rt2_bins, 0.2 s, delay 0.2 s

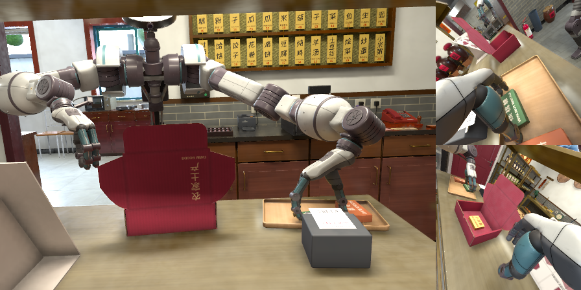R 672 -207 178, 13 7 -99, 86 50 15, 66, tips 21 15 153, 30 101 155, 6 101 155. L 874 419 38, 13 -1 -99, 8 100 0, 109, tips 22 7 153, 30 -123 154, 6 -122 154. Base. Camera 1620 1 386, -96 18 -19, 19 98 -4

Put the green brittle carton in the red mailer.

0 128 128 128 128 128 128 113 128 128 128 128 128 128 128 128 128 128 128 128 128 128 128 22 128 128 128 128 128 128 128 128 128 128 128 128
